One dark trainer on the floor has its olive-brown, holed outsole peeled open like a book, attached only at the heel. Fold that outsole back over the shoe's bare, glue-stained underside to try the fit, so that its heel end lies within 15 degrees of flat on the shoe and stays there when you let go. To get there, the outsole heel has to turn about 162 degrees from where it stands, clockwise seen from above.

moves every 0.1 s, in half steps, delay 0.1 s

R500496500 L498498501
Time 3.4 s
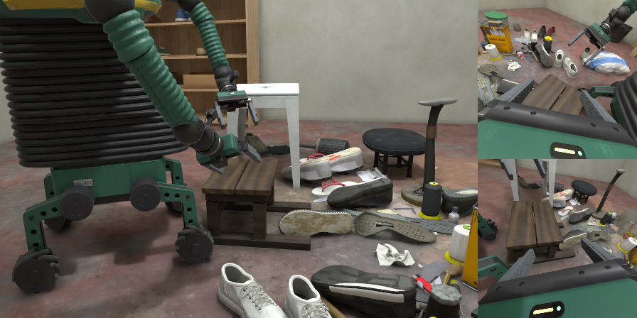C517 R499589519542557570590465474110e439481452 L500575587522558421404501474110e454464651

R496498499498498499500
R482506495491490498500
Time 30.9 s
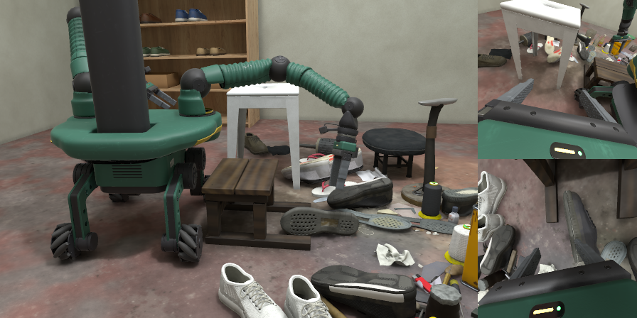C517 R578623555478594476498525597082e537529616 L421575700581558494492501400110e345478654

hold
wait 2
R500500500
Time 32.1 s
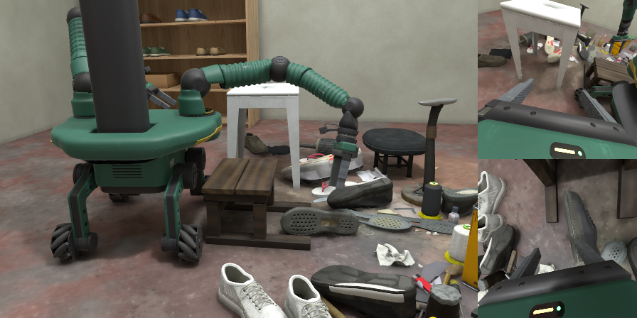C517 R578624555477594476498525597082e537529616 L421575700581558494492501400110e345478654

hold
hold
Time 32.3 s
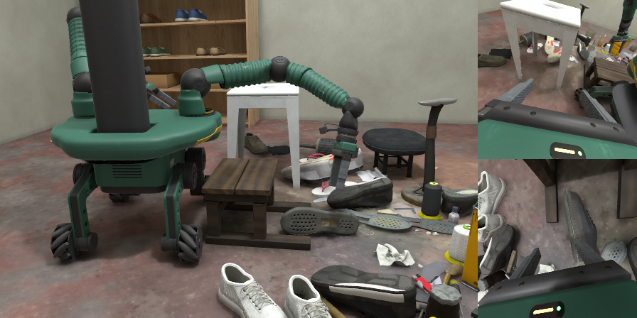C517 R578624555477594476498525597082e537529616 L421575700581558494492501400110e345478654

done
